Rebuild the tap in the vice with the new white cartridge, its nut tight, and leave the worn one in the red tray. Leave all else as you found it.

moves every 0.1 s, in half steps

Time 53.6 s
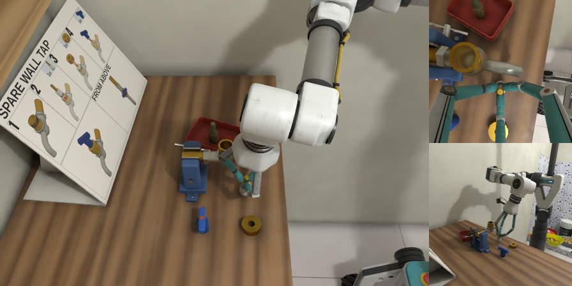C548 R511683387492596528592517466007t500489698i508505699m491505699e564603445

R505456487i487492495
R507422481500498500500
R509398478500492500500m513493495
R507378483499480497500
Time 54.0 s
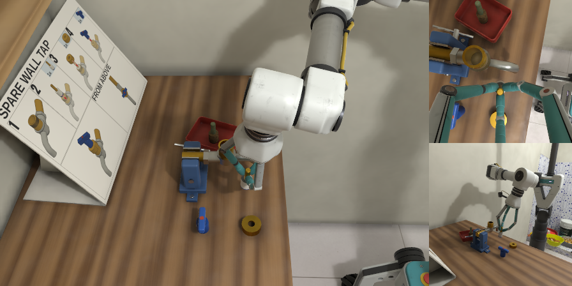C548 R512675385492596528593517466007t500490698i508505699m491505699e564598444

R506370491497468497500e514420508
R493378512496460494500e522410520
R477394532496458494500e525426529
R457434556496458494500
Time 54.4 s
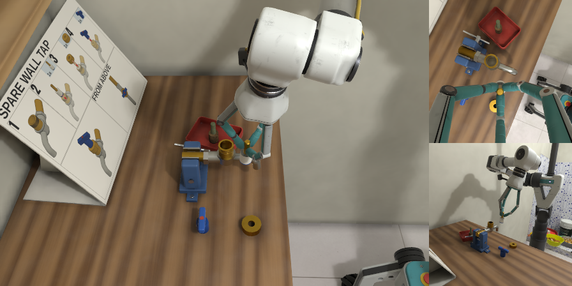C548 R510651385489596524598515488007t500490698i508505699m491505699e567583446

R446472567495458496500
R453504561497462497500
R471518540497468497500
R489516517498480499500
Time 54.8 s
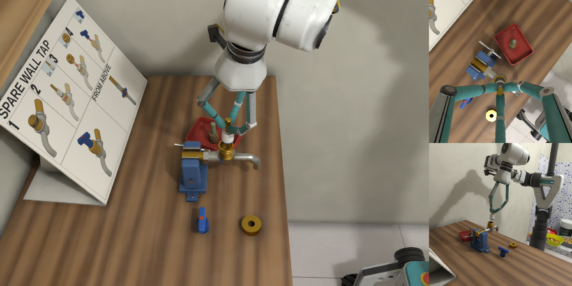C548 R502649396486597518599512512007t500490698i508505699m491505699e570585454

R497508503500490500500
hold
R503498497
hold
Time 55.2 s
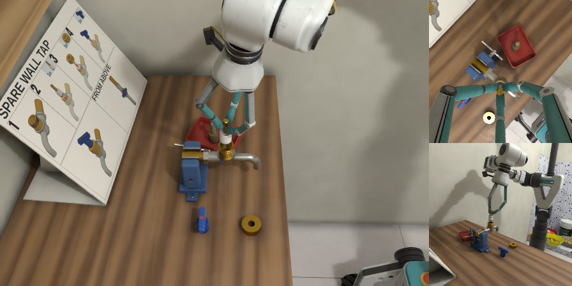C548 R501651396486597517598511516007t500490698i508505699m491505699e570586455

R503498499
R501500498
R501502496
R501504496
R503506497
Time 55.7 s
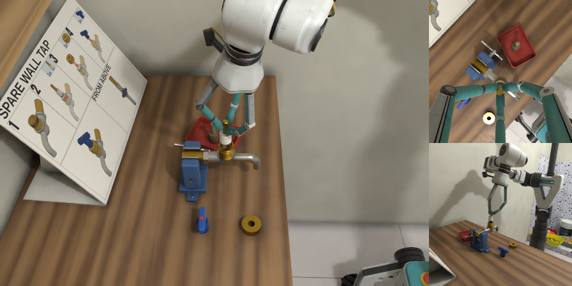C548 R501651396486597517598511516007t500490698i508505699m491505699e570586455

R503510499i488491494
R503510499
R501510498
R501510496
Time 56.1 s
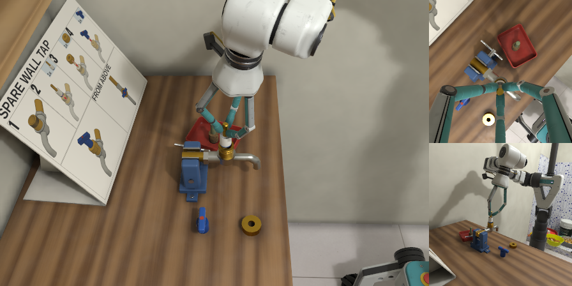C548 R501653396486597517598512516007t500489699i508505699m491505699e570587455

R503510497
R503512497
R503516499
R501498498
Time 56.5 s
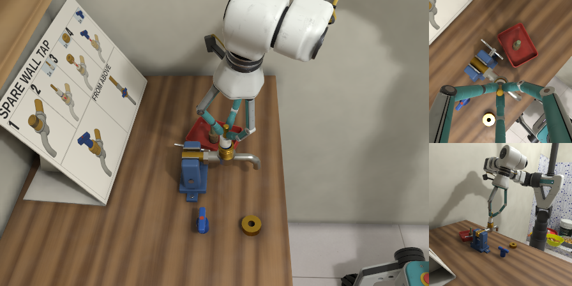C548 R501654396485597517598512516006t500490698i508504698m491505699e569588455

R500496500
hold
hold
hold
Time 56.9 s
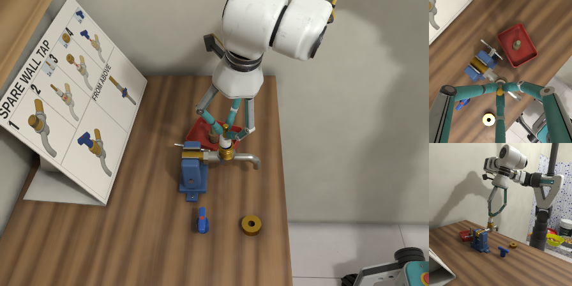C548 R501654396486597517598512516006t500489698i508505698m491505699e569588455

hold
R502494501493500497500
R501490503487500495500
R501490503
